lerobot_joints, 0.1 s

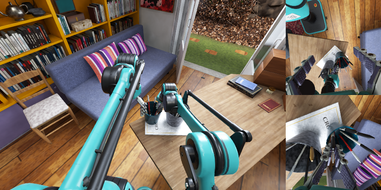R joints -40 50 117 4 73 35, 591 315 968, 17 24 -96, -9 97 22, 9. L joints 27 -14 96 0 89 -27, 344 343 1187, 0 0 -100, 0 100 0, 116. Torso joints 191. Camera 50 62 1701, 56 41 -72, 59 -81 0
{"right_j1.pos": -39.8, "right_j2.pos": 49.6, "right_j3.pos": 117.1, "right_j4.pos": 4.4, "right_j5.pos": 72.9, "right_j6.pos": 35.4, "right_grip.pos": 7, "left_j1.pos": 26.9, "left_j2.pos": -14.1, "left_j3.pos": 95.9, "left_j4.pos": -0.1, "left_j5.pos": 89.5, "left_j6.pos": -26.9, "left_grip.pos": 100, "t1.pos": 191.2}

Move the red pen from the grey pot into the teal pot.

{"right_j1.pos": -39.8, "right_j2.pos": 49.8, "right_j3.pos": 117.4, "right_j4.pos": 4.4, "right_j5.pos": 73.0, "right_j6.pos": 35.4, "right_grip.pos": 20, "left_j1.pos": 26.9, "left_j2.pos": -14.1, "left_j3.pos": 95.9, "left_j4.pos": -0.1, "left_j5.pos": 89.5, "left_j6.pos": -26.9, "left_grip.pos": 100, "t1.pos": 191.2}
